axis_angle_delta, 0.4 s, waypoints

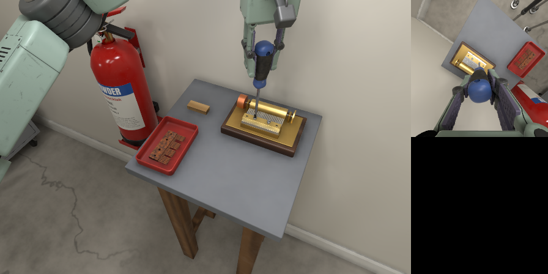R 563 -459 223, 0 -1 -100, -21 98 -1, 32. Base. Camera 116 -397 547, 62 8 -78, 7 -100 -5

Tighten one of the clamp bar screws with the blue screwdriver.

position: 0.1 -0.1 -0.2; rotation: 0.01 0.01 -1.00 52.3; gripper: 2.3
